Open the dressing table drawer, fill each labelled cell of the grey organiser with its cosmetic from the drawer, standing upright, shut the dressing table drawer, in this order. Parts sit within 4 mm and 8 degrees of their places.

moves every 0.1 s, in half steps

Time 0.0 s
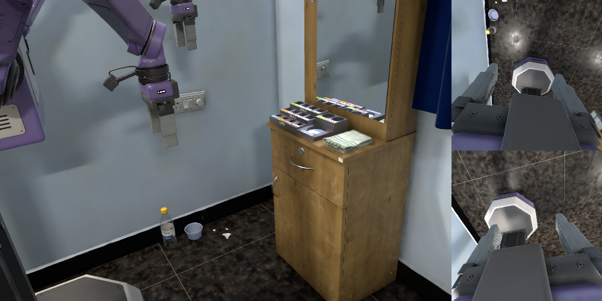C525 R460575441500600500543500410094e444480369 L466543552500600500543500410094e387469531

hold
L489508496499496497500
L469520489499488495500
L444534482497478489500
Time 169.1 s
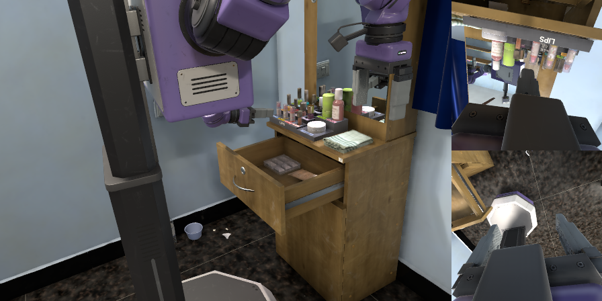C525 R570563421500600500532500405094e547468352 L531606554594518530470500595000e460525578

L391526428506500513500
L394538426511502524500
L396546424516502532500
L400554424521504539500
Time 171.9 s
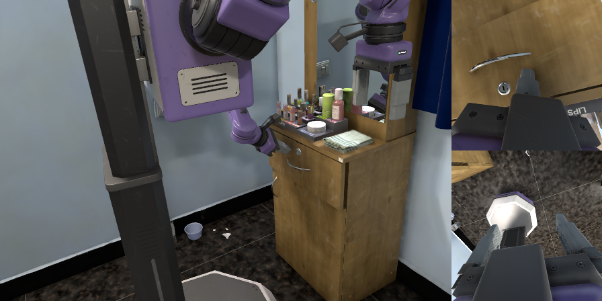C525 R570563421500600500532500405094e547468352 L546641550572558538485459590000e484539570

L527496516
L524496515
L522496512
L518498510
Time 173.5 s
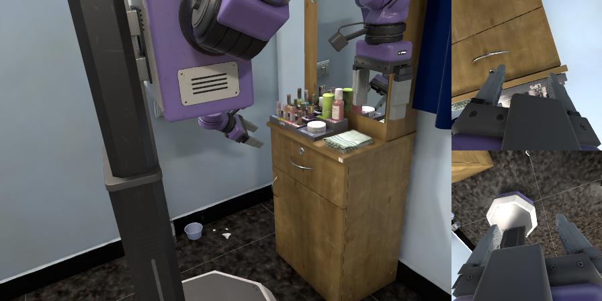C525 R570563421500600500532500405094e547468352 L518627556572558538485459590070e460527577

L469482511
hold
L497500502
hold
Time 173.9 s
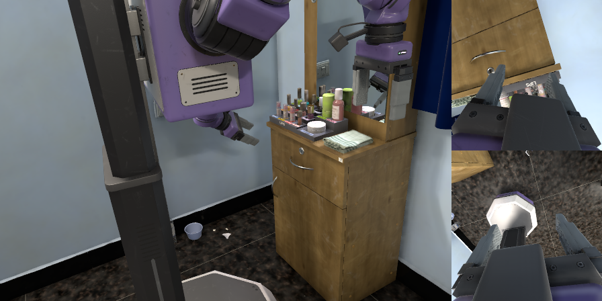C525 R570563421500600500532500405094e547468352 L516626557572557538485459590070e454525577

hold
hold
hold
hold
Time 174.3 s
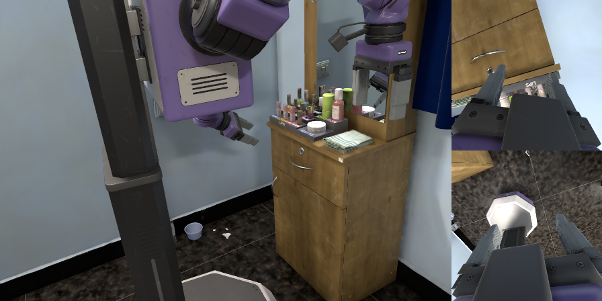C525 R570563421500600500532500405094e547468352 L516626557572557538485459590070e454525577

hold
hold
hold
hold
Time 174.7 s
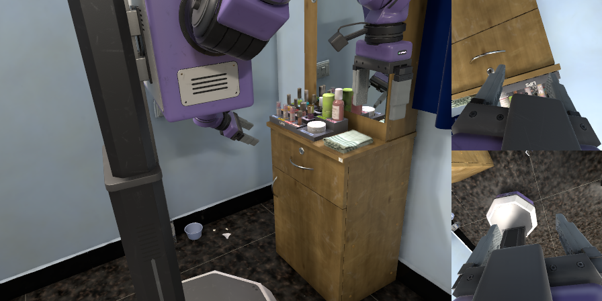C525 R570563421500600500532500405094e547468352 L516626557572557538485459590070e454525577

done
